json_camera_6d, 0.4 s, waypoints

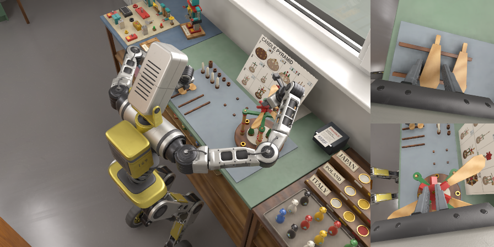R 364 -95 1623, -33 17 93, 77 -52 37, 13. L -29 -204 2060, -19 27 94, 86 -42 29, 45. Base. Camera 1508, -4 -62 -78
{"right": {"position": [0.364, -0.095, 1.623], "rotation": [-0.541, -0.840, -0.042, 0.772, -0.516, 0.371], "gripper": 0.013}, "left": {"position": [-0.029, -0.204, 2.060], "rotation": [-0.480, -0.865, 0.148, 0.856, -0.425, 0.295], "gripper": 0.045}, "base": [0.000, 0.000, 0.000]}

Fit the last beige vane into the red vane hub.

{"right": {"position": [0.364, -0.093, 1.625], "rotation": [-0.541, -0.840, -0.039, 0.772, -0.514, 0.373], "gripper": 0.013}, "left": {"position": [-0.028, -0.207, 2.057], "rotation": [-0.480, -0.865, 0.148, 0.856, -0.424, 0.295], "gripper": 0.026}, "base": [0.000, 0.000, 0.000]}
